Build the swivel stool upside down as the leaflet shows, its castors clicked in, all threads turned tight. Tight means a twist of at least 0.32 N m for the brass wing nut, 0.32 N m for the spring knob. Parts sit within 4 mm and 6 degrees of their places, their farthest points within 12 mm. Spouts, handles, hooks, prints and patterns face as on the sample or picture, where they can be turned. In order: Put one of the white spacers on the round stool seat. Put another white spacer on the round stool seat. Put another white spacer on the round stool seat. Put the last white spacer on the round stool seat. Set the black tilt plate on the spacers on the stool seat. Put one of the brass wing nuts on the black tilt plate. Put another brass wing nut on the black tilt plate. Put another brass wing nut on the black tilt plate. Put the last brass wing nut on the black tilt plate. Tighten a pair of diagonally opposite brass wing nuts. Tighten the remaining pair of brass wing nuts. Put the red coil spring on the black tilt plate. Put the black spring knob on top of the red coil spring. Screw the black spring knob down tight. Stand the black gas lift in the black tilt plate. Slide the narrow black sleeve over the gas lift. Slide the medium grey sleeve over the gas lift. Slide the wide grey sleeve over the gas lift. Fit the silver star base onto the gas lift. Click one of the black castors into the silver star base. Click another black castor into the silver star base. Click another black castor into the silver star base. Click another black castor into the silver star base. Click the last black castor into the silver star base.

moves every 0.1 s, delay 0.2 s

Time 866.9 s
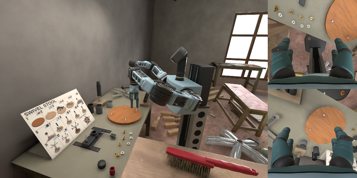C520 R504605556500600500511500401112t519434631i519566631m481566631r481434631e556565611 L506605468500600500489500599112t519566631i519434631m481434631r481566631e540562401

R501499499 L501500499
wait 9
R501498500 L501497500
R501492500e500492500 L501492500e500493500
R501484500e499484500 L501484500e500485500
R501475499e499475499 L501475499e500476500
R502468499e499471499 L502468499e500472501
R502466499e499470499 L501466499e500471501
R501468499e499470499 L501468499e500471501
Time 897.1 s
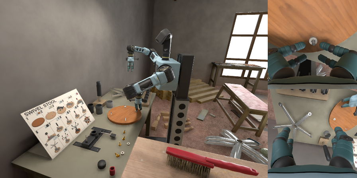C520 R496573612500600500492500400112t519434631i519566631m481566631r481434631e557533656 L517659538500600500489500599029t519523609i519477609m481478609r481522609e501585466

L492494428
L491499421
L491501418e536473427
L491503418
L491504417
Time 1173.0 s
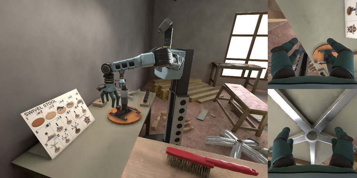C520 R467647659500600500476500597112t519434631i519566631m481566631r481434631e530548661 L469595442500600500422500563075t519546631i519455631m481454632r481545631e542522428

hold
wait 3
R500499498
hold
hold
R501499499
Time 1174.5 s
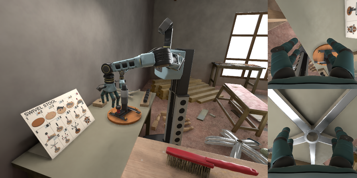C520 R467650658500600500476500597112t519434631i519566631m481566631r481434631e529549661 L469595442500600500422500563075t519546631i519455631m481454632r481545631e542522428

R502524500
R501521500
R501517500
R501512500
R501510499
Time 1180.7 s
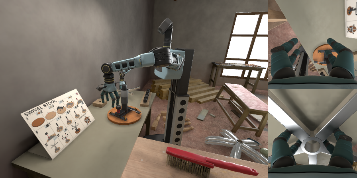C520 R467653656499600500476500597104t517441632i519560633m481535631r481465631e528550659 L469595442500600500422500563075t519546631i519455631m481454632r481545631e543522428

R505453452i498444498m499451478r499549478
R506452449500503500500t503533502i498445498m499451478r499549478
R506452448i498446497m499451478r499549478
R506453447500503500500i498446497m499451478r499549478
R506453447500503500500i498446498m498451478r498549478
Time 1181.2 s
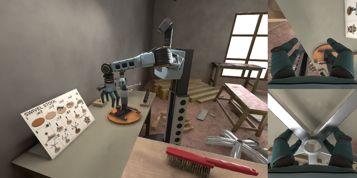C520 R469636639498600500480499598101t516442633i519559633m481535631r481465631e533544663 L468595442500600500422500563075t519546631i519455631m481454632r481545631e543522428

R506454446500503501500i498446498m498451478r498549478
R506455446i498446498m498451478r498549478
R506455446499502500500t504532502i497447498m498451478r498549478
R506455445499502500500i497447498m498451478r498549478e477495487
R507456444499503500500i497447498m498451478r498549478e474492485
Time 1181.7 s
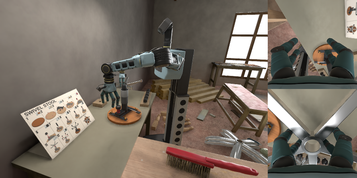C520 R470619618496600501484499599101t516442633i519559633m481535631r481465631e532542663 L468595442500600500422500563075t519546631i519455631m481454632r481545631e543522428

R507457444i497447498m498451478r498549478
R507458444500503500500i497447498m498451478r498549478
R507458444500502500500i497447498m498451478r498549478
R507459443500502500500i497448498m498451478r498549478
R507459443499502500500t505532502i496448498m497451478r497549478
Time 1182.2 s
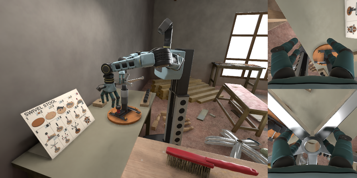C520 R472603597494600500488499599101t516442633i519559633m481535631r481465631e523539658 L468595442500600500422500563075t519546631i519455631m481454632r481545631e543522428

R507461443499503500500i496448498m497451478r497549478
R507461443i496448498m497451479r497549479
R507463442500503501500i496448498m497451479r497549479
R508464441i496448498m497451478r497549478
R507466440500502501500i496448498m497451478r497549478
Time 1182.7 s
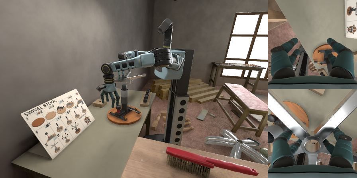C520 R473588574493600500492499600101t516442633i519559633m481535631r481465631e509536646 L468595442500600500422500563075t519546631i519455631m481454632r481545631e543522428

R508468440499502500500i496449498m497451478r497549478
R508471439499502500500t505531502i495449498m497451478r497549478
R508474438499503500500i495449498m497451478r497549478e483484443
R508479439499503501500i495449498m497451478r497549478
R508484442i495449498m496451478r496549478
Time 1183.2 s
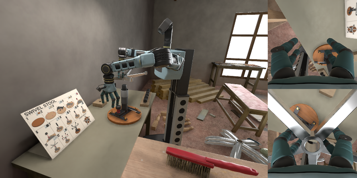C520 R475576550492600501495499600101t516442633i519559633m481535631r481465631e498531626 L468595441500600500422500563075t519546631i519455631m481454632r481545631e543522428

R507491453i495449499m496451479r496549479
R506496467499501500500i495450499m496451479r496549479
R504500482i495450499m496451479r496549479
R504503493i495450498m496451478r496549478
R503504499i495450498m496451478r496549478
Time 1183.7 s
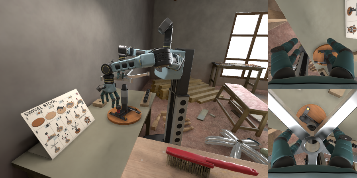C520 R477573530491600501498499600101t516442633i519559633m481535631r481465631e494527606 L469595441500600500422500563075t519546631i519455631m481454632r481545631e543522428

R503503501i494450499m496451479r496549479
R503501501i494450499m496451479r496549479
Ri494450499m496451479r496549479
R502498502i494451499m496451479r496549479
Ri494451499m496451478r496549479
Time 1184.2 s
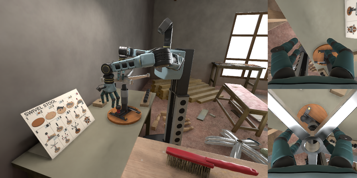C520 R478575528490600500498500600101t516442633i519559633m481535631r481465631e493528604 L468595441500600500422500563075t519546631i519455631m481454632r481545631e543522428

Rt506531502i494451499m495451478r495549478
Ri494451499m495451479r495549479
Ri494451499m495451479r495549479
Rt505530502i493451499m495451479r495549479
Ri493451499m495451479r495549479
Ri493451499m495451479r495549479
R502497503i493452499m495451479r495549479
Ri493452499m495451479r495549479
R503497503i493452499m495451479r495549479
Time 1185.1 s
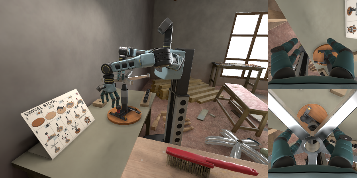C520 R478575528490600500498500600101t517442633i519559633m481535632r481465632e493528604 L469595441500600500422500563075t519546631i519455631m481454632r481545631e543522428

Ri493452499m495451479r495549479
Ri493452499m495451479r495549479
Ri493452499m495451479r495549479
Ri493452499m495451479r495549479
R501498502i493452499m495451479r495549479
R501502501499500500500i492453499m494451479r494549479
R501507501499500502500i492453499m494451479r494549479
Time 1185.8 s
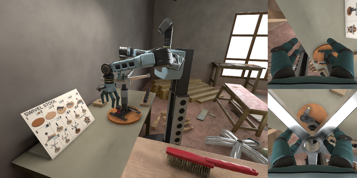C520 R478575529490600500498500600101t517442633i519559633m481535632r481465632e493528605 L469595441500600500422500563075t519546631i519455631m481454632r481545631e543522428

R502512501499500504500i492453500m494451479r494549479
R502514501499500504500i492453500m494451479r494549479
R502513501i492453500m494451479r494549479
R502511501i492453500m494451479r494549479
R502510501i492453500m494451479r494549479
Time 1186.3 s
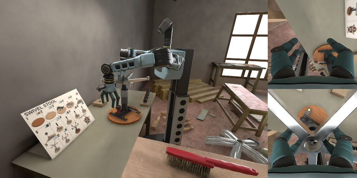C520 R478580529486599499498500600101t517442633i519559633m481535632r481465632e493529605 L469595441500600500422500563075t519546631i519455631m481454632r481545631e543522428

R502511501i492453500m494451479r494549479
R501511502i492453500m494451479r494549479
R502509501i492453500m494451479r494549479
Ri492453499m494451479r494549479
R501506501i492453499m494451479r494549479
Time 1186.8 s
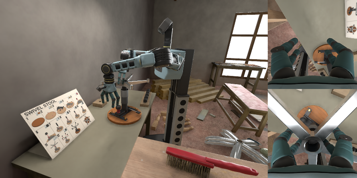C520 R478584529485599499498501600101t517442633i519559633m481535632r481465632e493532606 L469595441500600500422500563075t519546631i519455631m481454632r481545631e543522428

R501504501500500500500i492453499m494451479r494549479
Ri492453499m494451479r493549479
R501502502i492453499m493451479r493549479
R501502502i492453499m493451479r493549479
R501505502i492453499m493451479r494549479
R501509502i492453499m493451479r494549479
R500514502i492453499m493451479r493549479
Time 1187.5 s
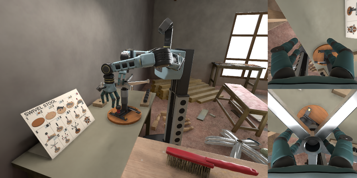C520 R478586529486599499498501600101t517442633i519559633m481535632r481465632e493532606 L469595441500600500422500563075t519546631i519455631m481454632r481545631e543522428

R500517502i492453499m493451479r493549479
R500518502i492453499m493451479r493549479
R501516502i492453499m493451479r493549479
R501514502i492453499m493451479r493549479
R501512502i492453499m493451479r493549479
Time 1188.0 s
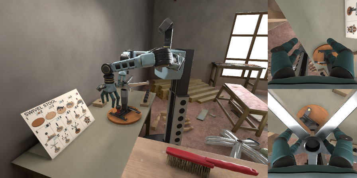C520 R478590529486599499498501600101t517442633i519559633m481535632r481465632e493534606 L469595441500600500422500563075t519546631i519455631m481454632r481545631e542522428

Ri492453499m493451479r493549479
Ri492453499m493451479r493549479
Ri492453500m493451479r493549479
Ri492453500m493451479r493549479
Ri492453500m493451479r493549479
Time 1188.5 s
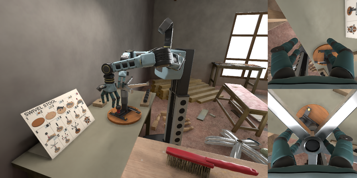C520 R478592529486599499498501600101t517442633i519559633m481535632r481465632e493535606 L469595441500600500422500563075t519546631i519455631m481454632r481545631e542522428

Rt502536501i500441496m500451476r500549476
R501506502
R501503502500500499500
R501500502
R501497502
R501495502500500499500
hold
R502494502
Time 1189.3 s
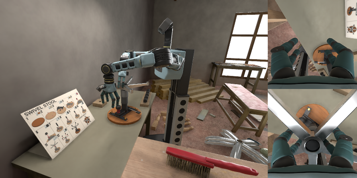C520 R477592529487599499498501600101t516443633i519559633m481535631r481466631e493536606 L468595441500600500422500563075t519546631i519455631m481454632r481545631e542522428

hold
hold
hold
R501498501t502521503i500464503m500467490r500532490 L504494502
R501497501t500503501i500494502m500494500r500506500 L506487502
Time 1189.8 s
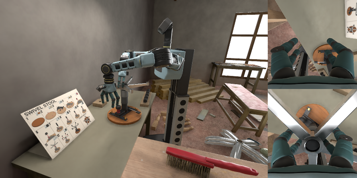C520 R477592529487599499499501600101t516443633i519559633m481535631r481466631e493535606 L468595441500600500422500563075t519546631i519455631m481454632r481545631e543522428

R501493501t500498500i500502500m500502500r500498500 L511474503
R502487501t500497500m500503500r500496500 L516462504e513486496
R502478501t501497500i500501500m500511499r500489499 L522448505
R502471502t502496499i500501500m500529498r500471498 L527439505
R501465502t503496499i500503500m500531498r500469498 L530434505
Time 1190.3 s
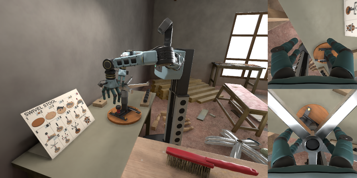C520 R477590529487599499499501600108t515439632i519563632m481539632r481461632e493535606 L472587442499600500422500563075t519546631i519455631m481454632r481545631e546520427

R501461501i500502499m500519499r500480499 L532433505
R500457501i500502499m500506499r500494499 L530437506
R501457501 L528445506
R501463502m500499501 L522459505e512490500
R501473501 L516472504
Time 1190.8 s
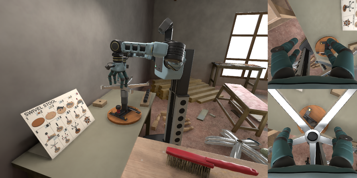C520 R478575529487599499498501600112t518435632i519565631m481567631r481433631e493529606 L483562443499600500422499563075t519546631i519455631m481454632r481545631e557514423

Rt501499500 L510485503
R500493501
hold
hold
hold
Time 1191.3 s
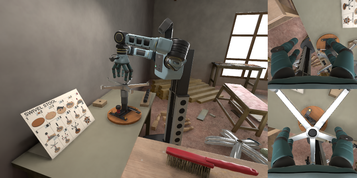C520 R478567529488599499499501600112t519434631i519566631m481566631r481434631e494524605 L488553444499600500422500563075t519546631i519455631m481454632r481545631e560512423

hold
hold
L501498502
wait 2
B498498498
L501499502 B491491492
B480481484
B470472476
R505497508 B462465470
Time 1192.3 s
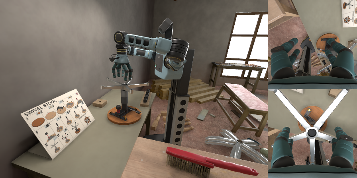C520 R478567530488599500499500600112t519434631i519566631m481566631r481434631e496524607 L488553446500600500423500564075t519546631i519455631m481454632r481545631e560512425

B457460466
B454458464
B455458464
B458461467
B464467471
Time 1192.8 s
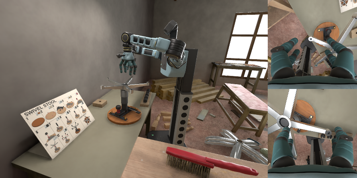C520 R496566565487599500510501599112t519434631i519566631m481566631r481434631e521524638 L496552480500600500430500572075t519546631i519455631m481454632r481545631e565512449

B472475478
B483483485
B493493494
hold
hold
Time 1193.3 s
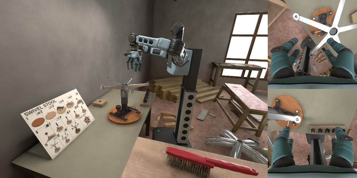C520 R513566592487599501520501598112t519434632i519566631m481566631r481434631e544524661 L505552508499600499437500578075t519546631i519455631m481454632r481545631e570512470

hold
hold
hold
L503498503
hold
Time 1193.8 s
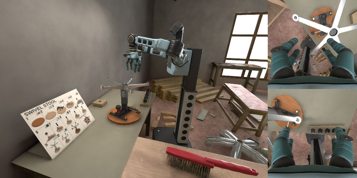C520 R512567591488599502520501598112t519434632i519566631m481566631r481434631e545524662 L504553506500600500437500578075t519546631i519455631m481454632r481545631e571512470

hold
hold
hold
hold
hold
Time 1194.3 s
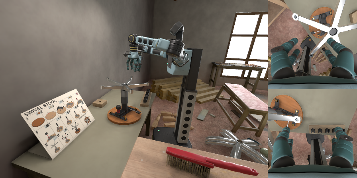C520 R512567591488599502520501598112t519434632i519566631m481566631r481434631e545524662 L504553506500600500438500578075t519546631i519455631m481454632r481545631e571512470

hold
R504501505500502500500t500501500i500499500m500499500r500501501
R507504512499505500500t500503500i500498500m500498500r500502501
R514512523498511499500t500507502i500489504m500489503r500512504
R519520534498517499500t500504500i500496500m500496500r500505500
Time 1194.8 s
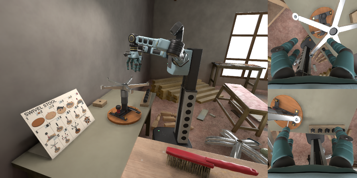C520 R513567591488599502520501598112t519434632i519566631m481566632r481434631e545524662 L505553507500600500438500578075t519546631i519455631m481454632r481545631e571512470

R525530544497523498500t500503499i500497499m500498499
R528538550497528498500m500500498r500500498
R530544552497530498500t500503499i500498499m500498499r500502499
R531548553497532497500t500504500i500496500m500497500r500504500
R531550553497532497500t500505500i500495500m500496500r500504500
